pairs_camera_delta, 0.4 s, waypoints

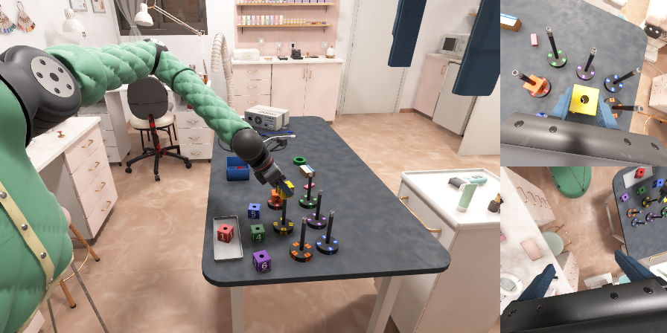R 150 -86 237, 0 88 47, 6 -47 88, 110. L 114 70 897, 58 63 52, 28 45 -85, 40. Camera 642, -1 -88 -47

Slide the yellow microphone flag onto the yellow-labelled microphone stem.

R: position x=+0 y=+0 z=+0 | L: position x=+0 y=+52 z=+28 rotation rx=+0.0 ry=+0.1 rz=+0.0 grip=-15
